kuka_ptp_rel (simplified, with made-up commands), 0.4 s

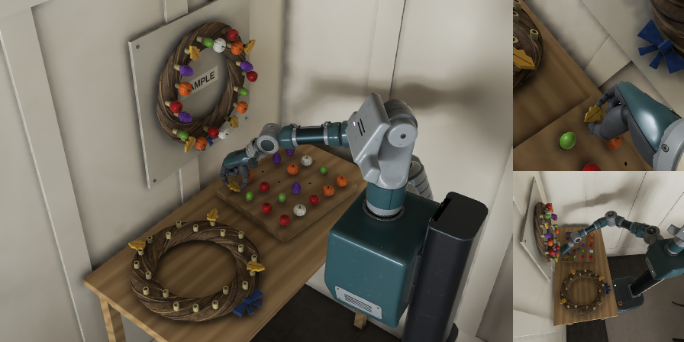R joints 63 56 -79 74 77 -36 4, 650 -322 52, 3 3 -100, 97 25 3, 22, tips 15 21 124, 15 71 125, 6 44 66, -10 41 60, -21 41 54. Torso joints 655. Base. Camera -247 903 1317, 43 -65 -62, -83 -56 0

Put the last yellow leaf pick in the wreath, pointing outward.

PTP_REL {A1 1.88, A2 5.99, A3 0.64, A4 11.80, A5 -7.38, A6 -4.32, A7 11.55}
GRIP(6.9)
